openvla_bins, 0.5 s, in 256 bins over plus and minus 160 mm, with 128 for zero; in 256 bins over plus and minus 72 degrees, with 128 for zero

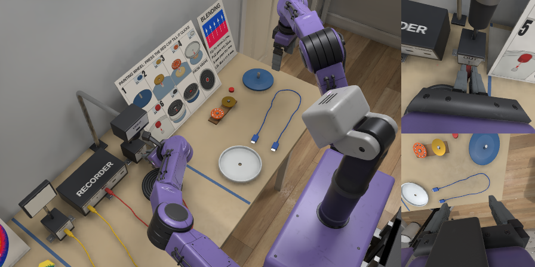R 289 -265 1375, 2 62 78, 55 -66 51, 94. L -185 78 1376, -56 12 82, 59 -64 49, 12. Base. Camera 1172, -2 -62 -78

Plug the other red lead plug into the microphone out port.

128 128 128 128 128 128 255 118 122 133 128 128 128 0 128 128 128
